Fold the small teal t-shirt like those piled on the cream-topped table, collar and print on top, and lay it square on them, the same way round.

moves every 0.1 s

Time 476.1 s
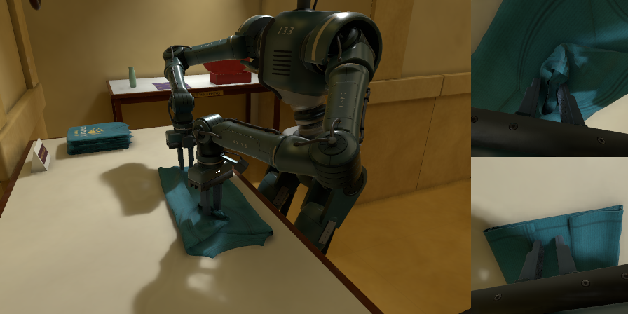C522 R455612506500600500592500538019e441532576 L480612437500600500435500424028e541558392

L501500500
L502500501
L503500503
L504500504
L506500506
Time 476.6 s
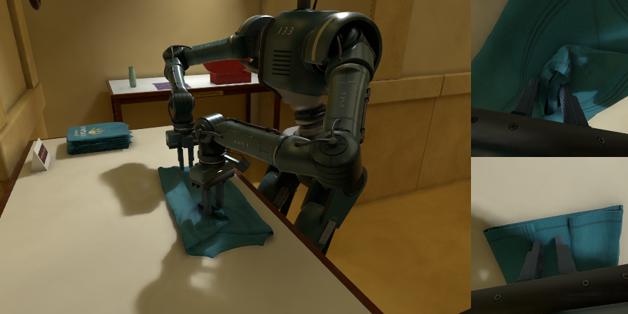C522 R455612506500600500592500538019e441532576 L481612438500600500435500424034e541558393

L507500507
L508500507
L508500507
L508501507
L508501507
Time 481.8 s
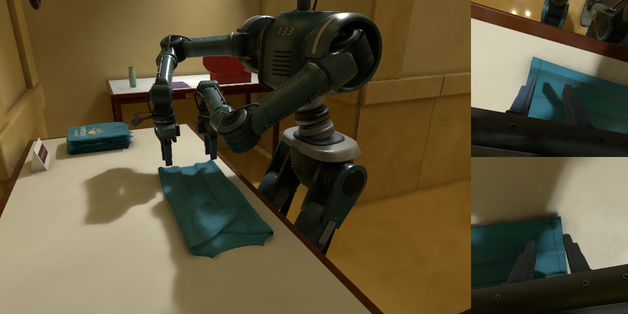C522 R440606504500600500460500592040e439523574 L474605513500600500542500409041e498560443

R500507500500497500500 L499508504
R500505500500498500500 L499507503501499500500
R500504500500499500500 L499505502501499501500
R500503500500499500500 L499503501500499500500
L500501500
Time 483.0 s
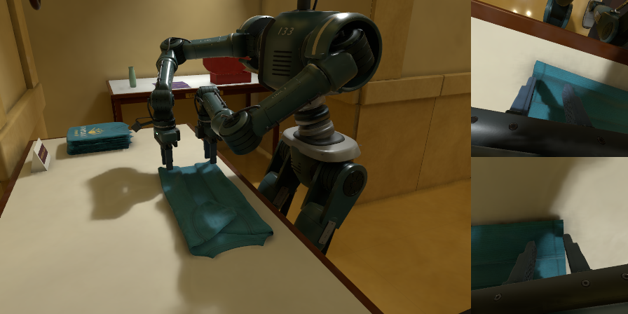C522 R440609504500600500456500590040e439525573 L473610514500600500544500410041e498562444

R500507500 L500507499
R501508500 L500508499
R500508499 L500508500
R500508499 L501508500
R500507499 L501508500
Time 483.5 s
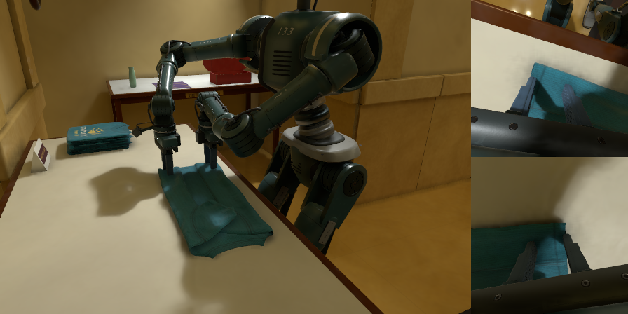C522 R440614503500600500457500590040e439527572 L474614514500600500544500410041e500563444

R501506500 L500506499
R501505500 L499504499500500501497
L500503500500500500509
hold
hold
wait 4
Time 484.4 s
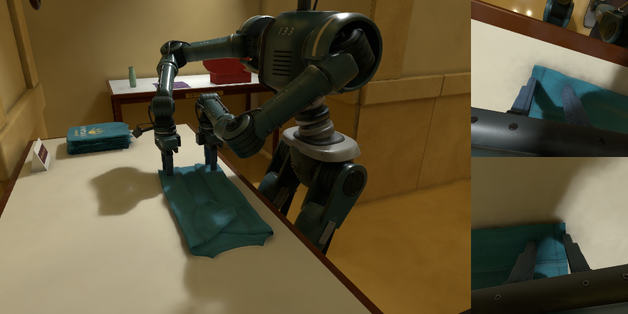C522 R440614503499600500456500590040e439528572 L474615514500600501544501410040e500564444

R500505500500500499497 L500502499500500500497
hold
R501505501500500500497
L499503500499500500497
R500505501501500500497
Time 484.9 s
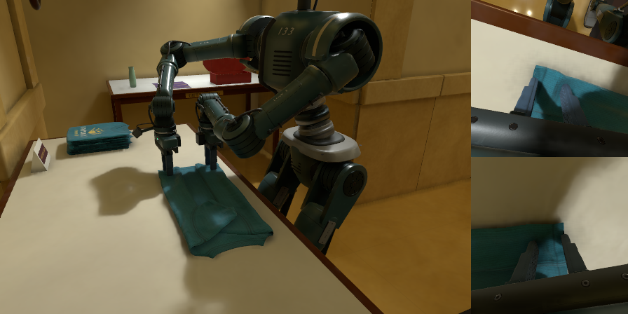C522 R440614503499600499456500590036e439528572 L474615514499600500544501410034e500564444

L500502499500500500497
R500505502500500499497
L500503499500499499497
R500505502501500500497
R500505501501500500500 L500502500499500500497
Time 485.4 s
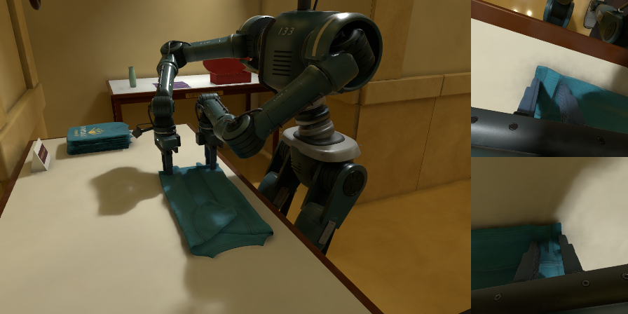C522 R440614503499600500456500590029e439528572 L474615514500600501544501410029e500564444

R501505501500500499497
L499503500500500500497
R500505502501500500497
L500502499500500500497
R500505502500500500497
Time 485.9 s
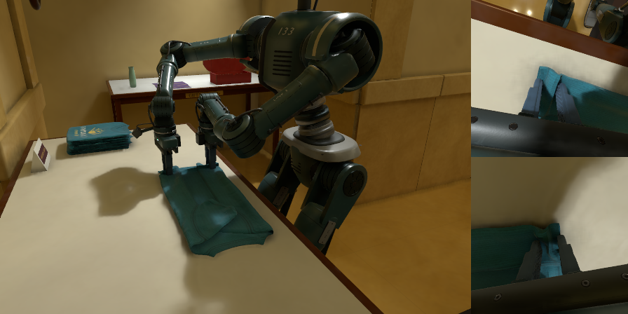C522 R440614503499600500456500590025e439528571 L474615514499600501544501410022e500564444

R501505502500501499500 L500503499500500499497
R501505502501501499497
L500503499499500500497
R500505501500500500497
L500502500500500500497
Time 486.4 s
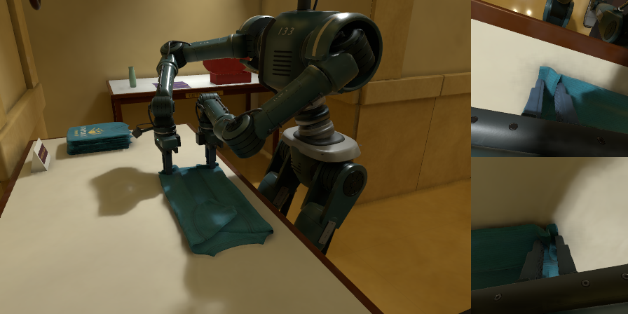C522 R440614503499600500456500590019e439528572 L474615514499600500544500410018e500564444

R500505502501500499497
L500503500500500500497
R501505501500500500497
R501505501500500500500 L500503499499500499497
R500505502500500499497
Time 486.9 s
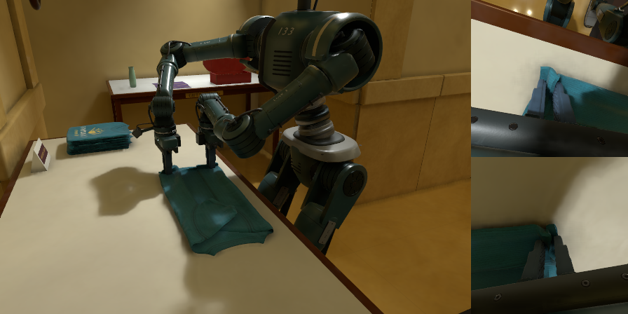C522 R440614503499600500456500590016e439528572 L474615514500600500544500410013e500564444

L500503500500500500497
R501505502501500500497
hold
R500505501501500500497
R500505502500500499500 L500503499500500499497
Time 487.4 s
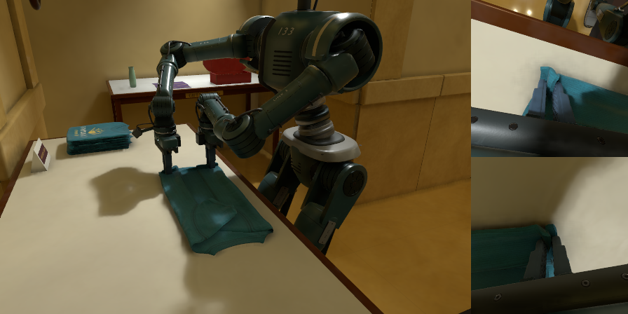C522 R440614503499600500456500590011e439528571 L474615514499600500544501410011e500564444

R500505502500500499497
hold
hold
hold
R501505501501500500497
R501505501501500500507
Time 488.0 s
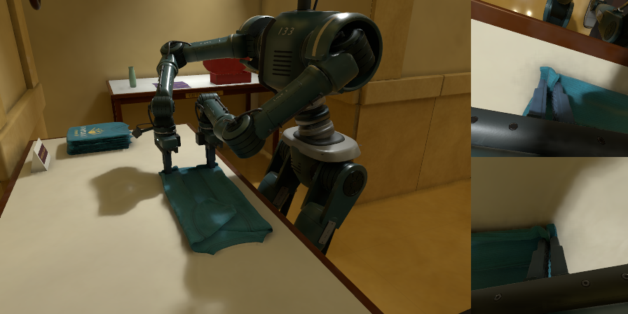C522 R440614503499600500456500590005e439528571 L474615514500600501544501410010e500564444

R500505502500500499497
hold
R500505502500501500497
R500505502501501500507
hold
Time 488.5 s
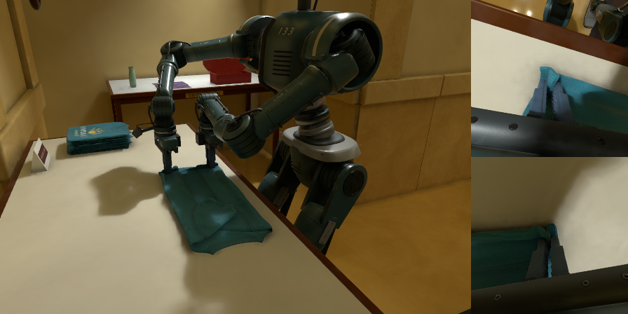C522 R440614503499600499456500590007e439528572 L474615514500600501544501410010e500564444

hold
hold
R501505502500500500507
hold
R500505502501500499500
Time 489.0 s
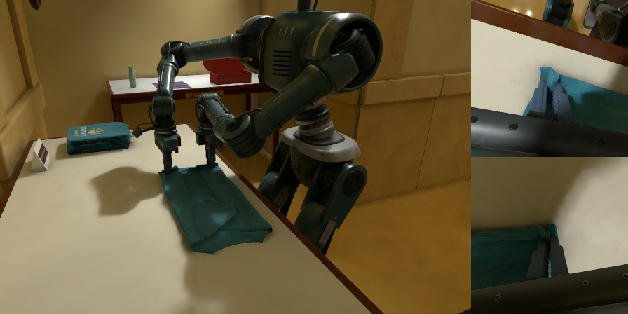C522 R440614503499600499456500590006e439528572 L474615514500600501544501410010e500564444

hold
hold
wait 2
R501505502500500500490 L500503500499499500495
L500503500499499500495
L500503500500500500500
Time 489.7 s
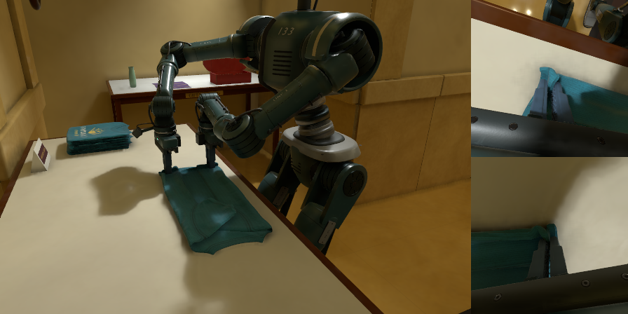C522 R440614503499600499456500590004e439528572 L474615514500600500544500410008e500564444

L500502500
R500503501 L500500499e499496499
R500500501501501499500 L500498499
R500496501 L500494499
R500491500 L500490499
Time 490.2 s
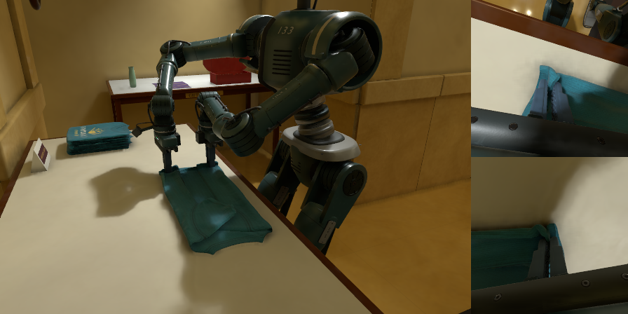C522 R440612503500600500456500590004e439527572 L474613513500600500544500410008e500563443

R501485498 L500486498
R501482496 L501483497
R501481494 L502482495
R502481493 L501481494500501500500
R502482493 L501482494
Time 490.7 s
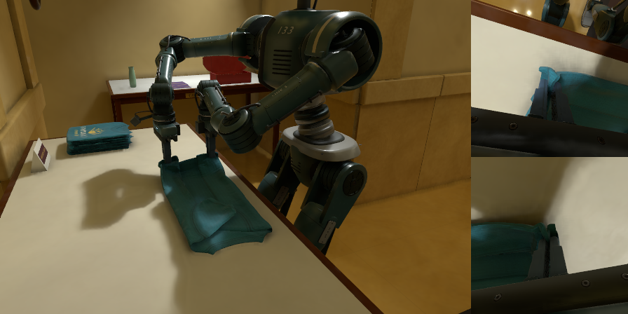C522 R441602500500600500456500590004e439523572 L474603511499600500543501410008e498560441

R502483492501501501500 L502483493
R502484491502501501500 L503484492502500501500e496489487
R503484489502501501500e498489486 L504485490503501501500e495484481
R504485487503501501500 L504486487503501501500e498487481
R504486486503501501500 L505487486
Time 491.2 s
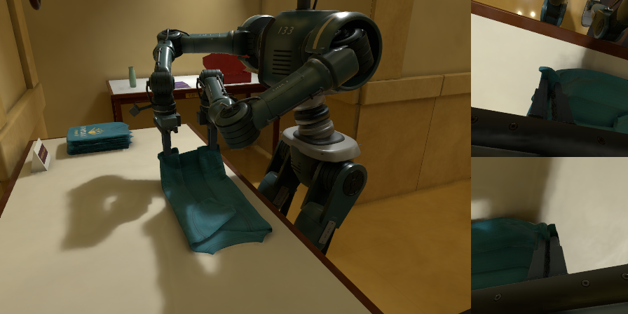C522 R443594495498600504458495591004e438518565 L476595506498600504542505409008e497554434

R505487484502501501500 L505487485502500501500
R505488484502500501500 L505488485502500501500
R505491486502500501500 L505491487502501501500e504494483
R504494489 L504494490e502491485
R502496492501500501500 L503496492501500500500e501491488
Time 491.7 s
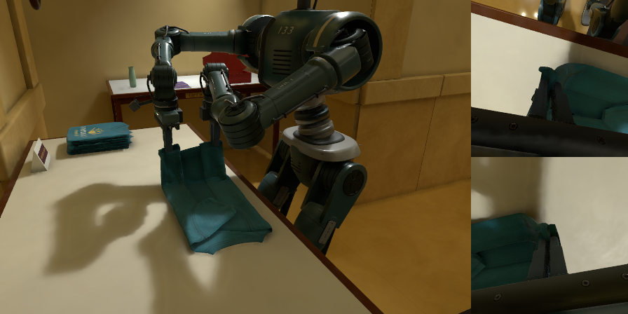C522 R445588487497600507458492591004e438515556 L479589499496600507541508409008e499551425

R501497495 L502497495e500492491
Le499495495
hold
R500500500
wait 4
B500501500
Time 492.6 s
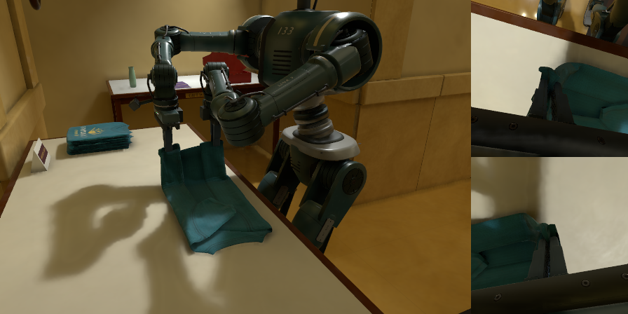C522 R445588486496600508458491591004e438515554 L479589498496600508542509409008e499549422

B500504500
L500500499 B500509500
L500500499 B501515500
L500500499501500500500 B501520500
B501524500
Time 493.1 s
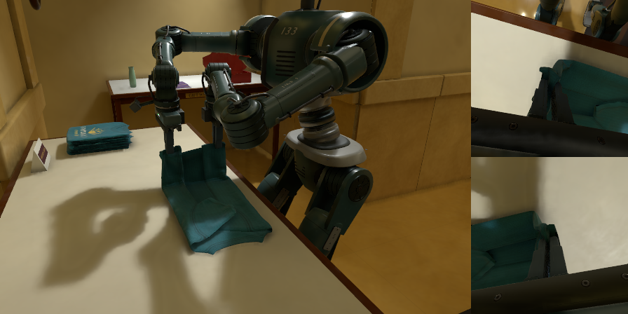C522 R448588481496600508458491591004e440515549 L481589492496600508541509409008e501549417

B500527500
B500530500
B501533501
B501535501
B501536500
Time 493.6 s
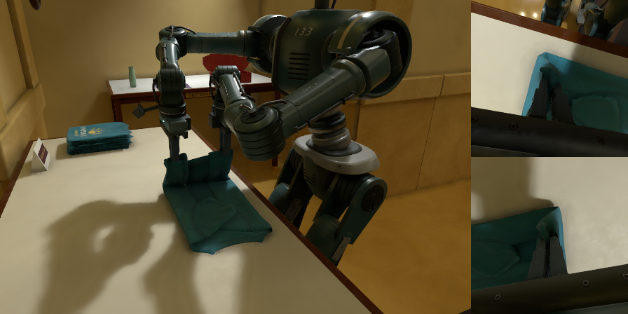C522 R454588465496600508458491590004e447515533 L488589476496600508542509410008e508549401

B501536500
B501536500
B501535500
B500533500
B500531500
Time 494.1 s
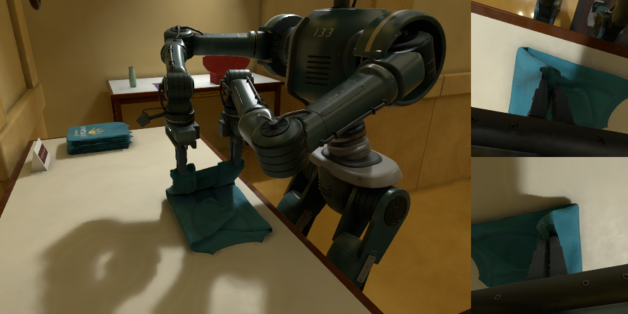C522 R462588447496600508458491590004e454515515 L495589458496600508542509410008e515549383

B501528500
B501524500
B500520501
B500515501
B500511500
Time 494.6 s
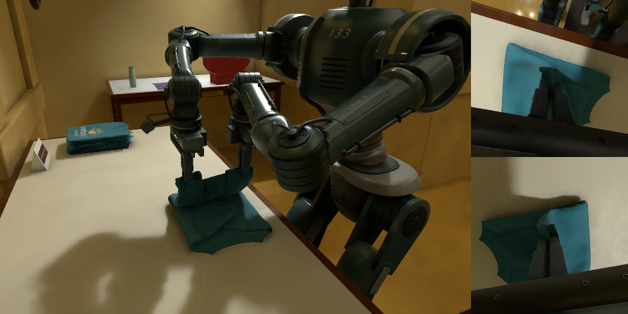C522 R467588435496600508458491590004e459515503 L500589446496600508542509410008e520549371

B500506499
hold
hold
hold
hold
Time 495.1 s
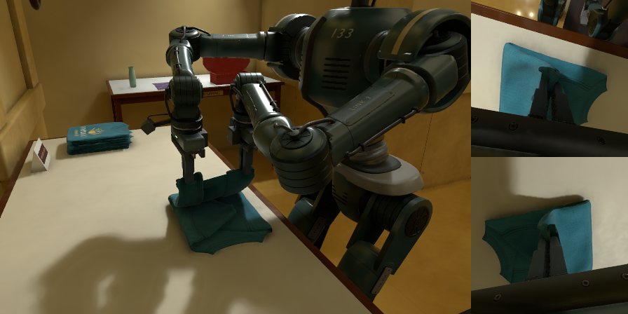C522 R467588434496600508458491590004e460515502 L501589445496600508542509410008e521549370

hold
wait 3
R501501498 L501501498
R501502497501500500500 L501502497501500500500
R502503494501500501500 L502503494
R503504492502500501500 L503504492502500501500
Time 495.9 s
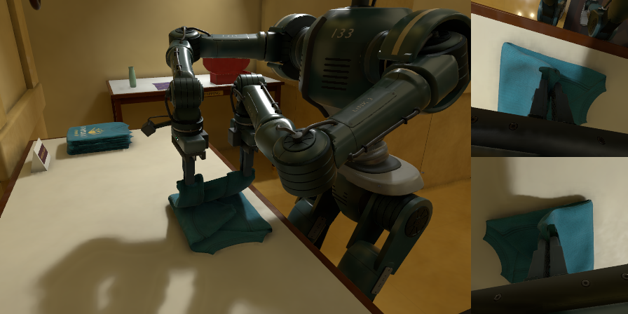C522 R468589432496600509458490590004e460516500 L501590444496600509542510410008e522549368

R504505490502501501500 L504505490
R505507487502501501500 L504507487502501501500
R505509486503500502500 L505509486503501501500
R505510485503500502500 L506510485504500502500
R505510484503501502500 L505510485504500502500
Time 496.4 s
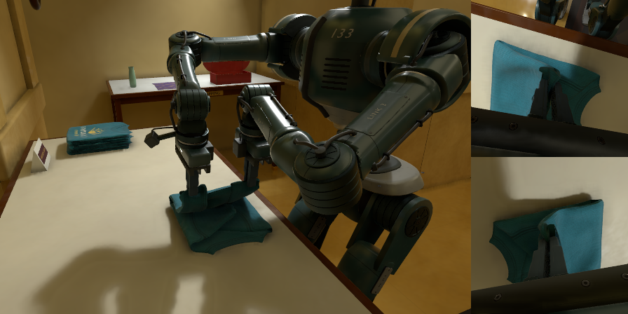C522 R470593425493599514459485590004e462518489 L504594437493599514541516410008e530552359

R506511484503501502500 L505511485503501501500
R506511485503500502500 L505511485503501501500
R505511486503500501500 L505511486503500501500
R505512486503501501500 L505512487503500501500
R505513486502501501500 L505513487503501501500
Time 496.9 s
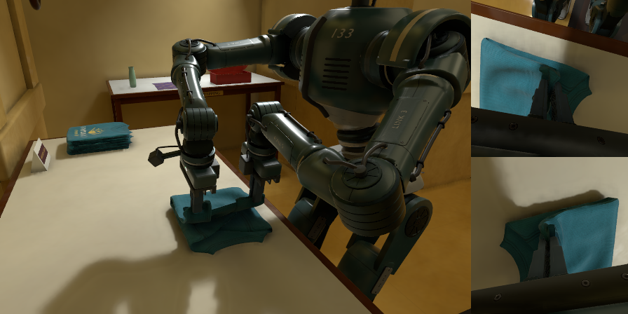C522 R474599417491598520461478590004e466523477 L507600429491598520539522411008e541554350

R504512486502500502500 L504513487503501501500
R505513486502500501500e511506479 L504514487502500501500
R504512488502501501500 L504513489502500501500
R503511489502501501500 L504512491502501501500
R503510492 L503510492
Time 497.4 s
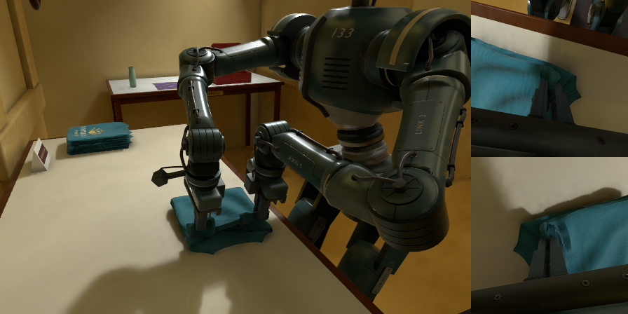C522 R476606410490597524463474589004e472527467 L509607423490596524537527411008e551555344

R503508493501500501500 L502508493501500501500
R501506495 L501506496
R501504497 L501504497501500500500
hold
hold
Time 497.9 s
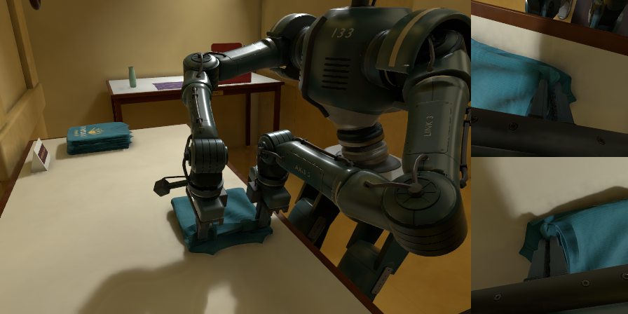C522 R477609408489596525463473589004e474529464 L510610420489596526537528411008e555556342

hold
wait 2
R500500499 L501500500
hold
R501500499
hold
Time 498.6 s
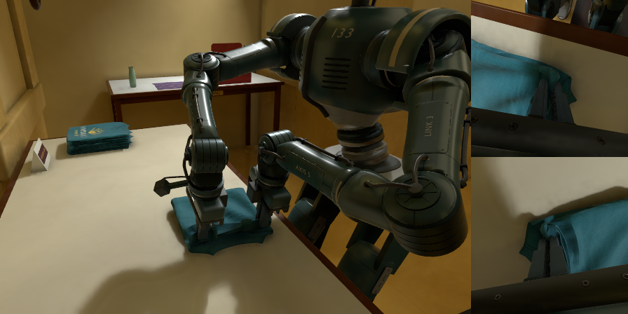C522 R477609408489596525463473589004e474529464 L510610420489596526537528412008e555556342

hold
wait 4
R500500500500500500540 L500500500499500500540
R500499500499500499540 L500499500498500499540
R500498500497500498540 L500497500496500498540
R500497500495500498540 L500496500495500498540
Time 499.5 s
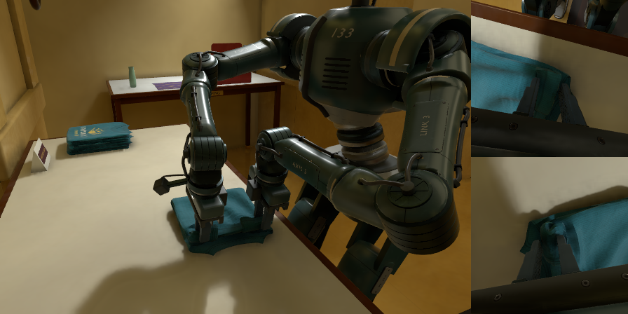C522 R477608408491597522462476590029e473529465 L510609420491597522538523410035e553556343

R499497501494500498540 L500496500494500498540
R500497501494500498539 L500496500493500498533
R500498501494500497500 L499497501493500497500
R500499501493500497500 L499498502493500496500
R499499502491500496500 L499499503492500496500e479497512
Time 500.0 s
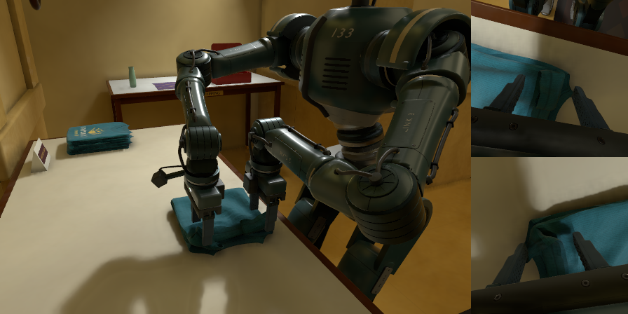C522 R477607408496599509462490592072e469529472 L510608421497600509539510408072e545555348

R499499502491500496500 L499499503492500497500
R499499502493500497500 L499499503494500498500
R500500501496500498500 L499499502496500499500
R500500501498500499500
hold
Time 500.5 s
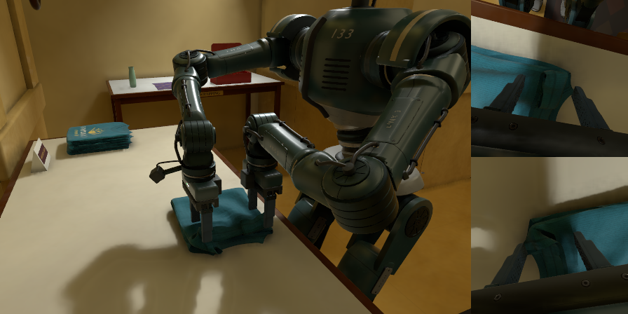C522 R477606409500600500461500592072e466529480 L509607422499600501539501408072e538554352

hold
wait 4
R500501499 L500501499
R501503499 L500503499
R502504498 L500505498
R502505498 L500506496
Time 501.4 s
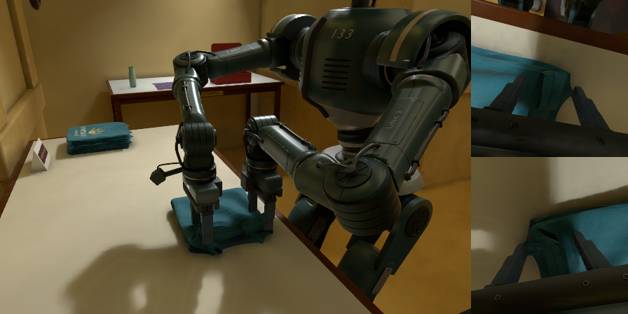C522 R477608408500600500461500592072e466530479 L509609421499600501539501408072e538555352

R502507496 L500507495
R503507495 L500507494
R504505494 L500505492
R504503492e504499491 L501503491
R504502490 L503501491
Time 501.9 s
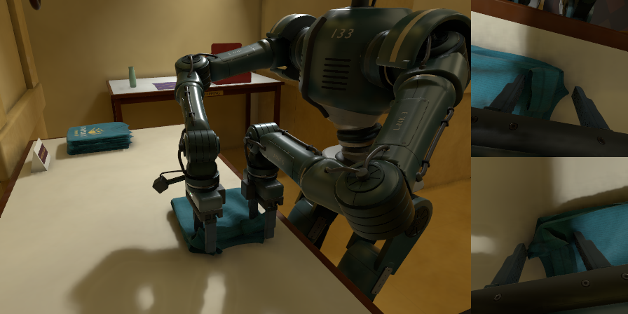C522 R479610405500600500461500592072e468532476 L510611417499600501539501408072e542555349

R504501489 L504501489
R505500489 L504501488
R505500488 L504500488
R505500488 L505500489
R504501488 L505500488
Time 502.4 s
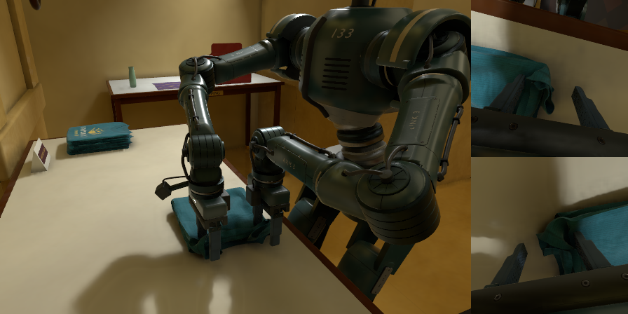C522 R482611399500600500461500592072e471533470 L512612411499600501539501408072e547553345

R505501488 L504501488
R505501488 L504501488
R505500488 L505501488
R504500488 L505500489
R504500490 L504500490
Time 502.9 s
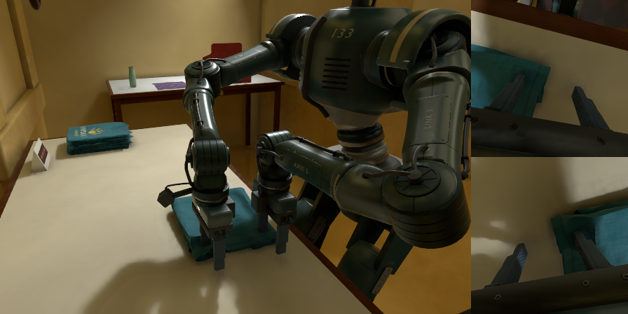C522 R484611392500600500461500592072e475534464 L515612404499600501539501408072e553551340

R504501491 L504501491
R503501492 L503501492
R502500493 L502500494
R501500496 L502500496
R501500498 L501500497
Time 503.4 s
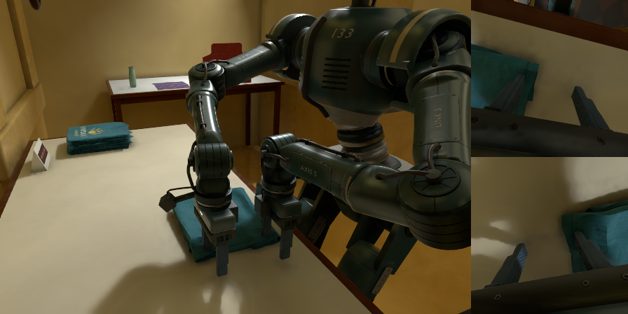C522 R486611389500600500461500592072e478535460 L516612401499600501539501408072e557550338

R501500499
hold
L500500500
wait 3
R500498500500500500466 L500498500500501500466
R500496499 L500496500
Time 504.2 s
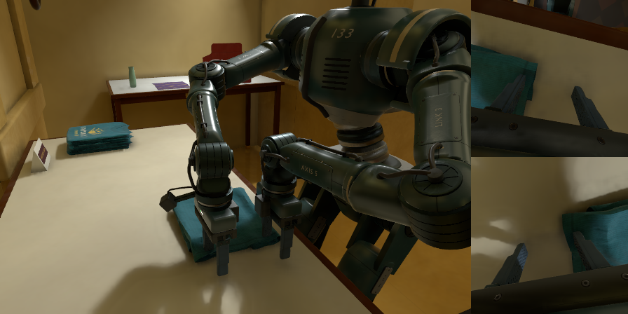C522 R486611389500600500461500592066e478535460 L516612401499600501538501408066e557550338

R499493499 L500493500
R499490500 L501490500
R500488500 L501488500
R500487500e497488501 L500487500
R498488503e495489504 L499488502
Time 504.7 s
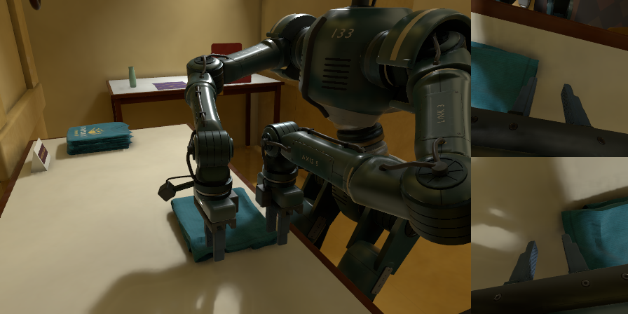C522 R485605388500600500461500592038e477531461 L517606401499600501538501408038e556548337

R496490507 L498490507
R493491515 L496490516e482499508
R490491523 L492490524e473501514
R486492531 L489491532e467505522
R484493537 L487493537e464507528
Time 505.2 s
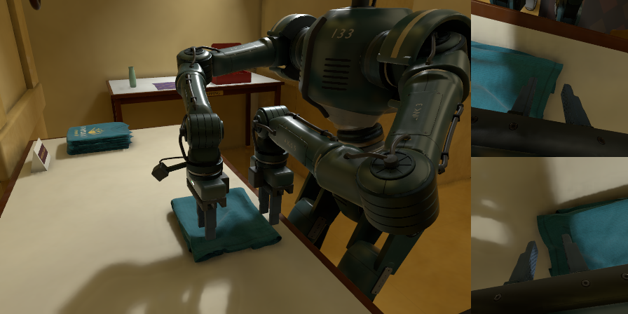C522 R480600400500600500461500592038e470527470 L512600413499600501538501408038e545548343

R482494540 L486494540
R482497540 L486496540
R483498539 L487497539
R484499538 L487499538
R483500539e492493538 L486500540500500500500
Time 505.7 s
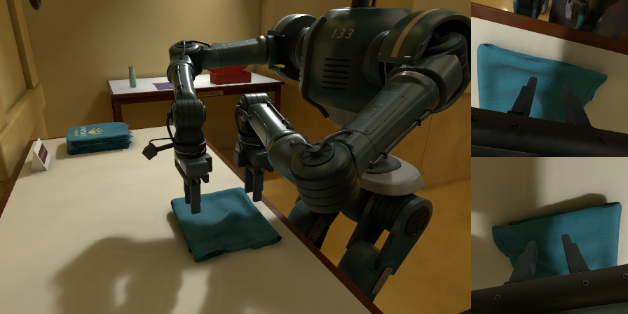C522 R470598422499600499461500592038e461524492 L505599435500600500538501408038e528552361

R482501541 L485501543e477502539
R482502540 L486501542e480499540
R483502538 L486501539
R486504532 L489503533
R490503524 L491503525
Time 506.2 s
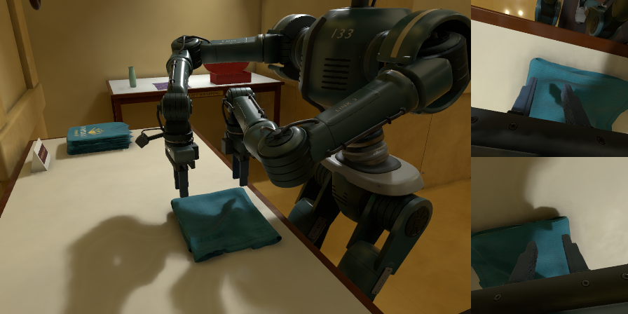C522 R461599442499600499461500592038e460522512 L497600456500600500538500408038e517553382

R494505516 L494505516
R496507510 L496507510
R497509506 L497508506
R498508504 L498507504
R499506502 L499505502
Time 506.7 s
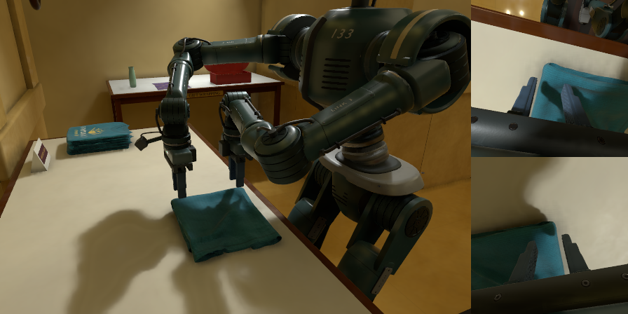C522 R459603446499600500461500592038e460523517 L495604460500600500538500408038e516554388

R499504501 L500504501
hold
L500501500
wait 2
R500501500500500499497 L500501499500500500506
R500502500 L500502499
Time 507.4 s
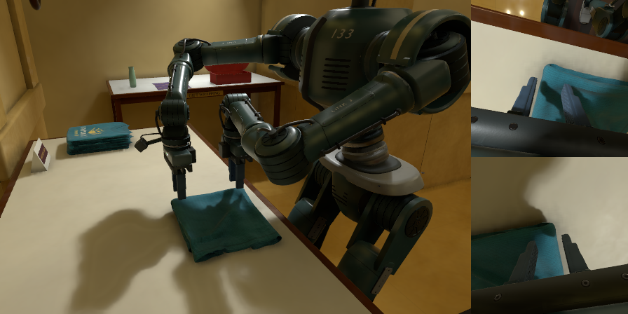C522 R459604446500600500461500592035e460524517 L495605460499600501538501408041e517554388

R501504500500500500500 L501503498
R501505500 L501505498
R500506500 L501506498
R499507500 L500507499
R500508500 L500507499
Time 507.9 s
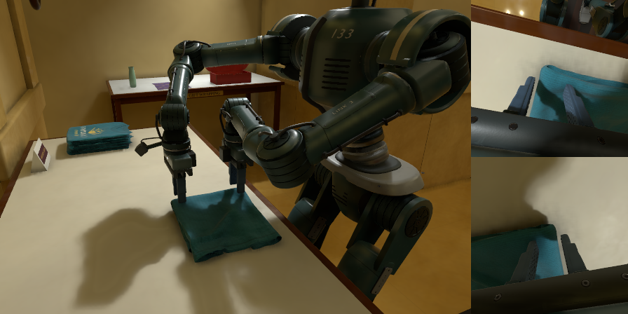C522 R459607446500600500461500592035e460525517 L496607459500600500538501408044e518556387

R500508500 L500507500
R500507500 L500508500
R500507500 L500508500
R500507500 L501507500
R500506500 L500506500
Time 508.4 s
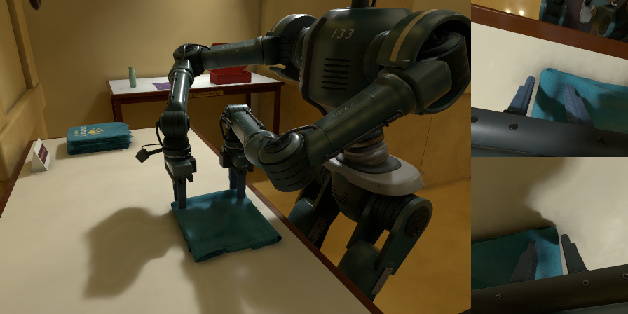C522 R459611446500600500461500592035e460528516 L496611459500600500538501408044e519557388

R500504501 L500504500
R500503501 L500503500
hold
hold
R500501500
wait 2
R500502500 L500501500
